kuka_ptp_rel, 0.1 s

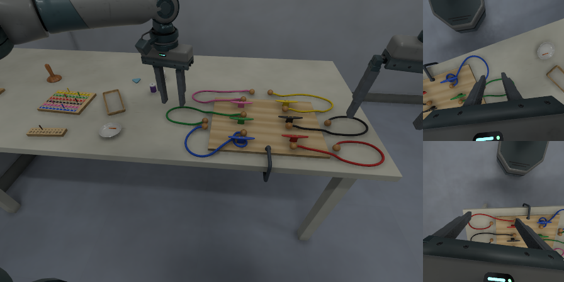R joints 104 42 -88 97 102 -100 56, 614 -246 242, 0 0 -100, 0 100 0, 128. L joints 106 44 -104 93 101 -87 48, 645 288 164, 0 1 -100, 0 100 1, 46. Torso joints 618. Camera 134 22 564, 67 19 -72, 27 -96 0

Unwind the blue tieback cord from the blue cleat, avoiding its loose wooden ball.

R: PTP_REL {A1 0.03, A2 1.70, A3 0.00, A4 0.57, A5 -0.13, A6 -0.25, A7 -1.12}
L: PTP_REL {A1 -1.93, A2 -0.49, A3 -0.58, A4 -0.24, A5 -1.13, A6 2.02, A7 0.34}
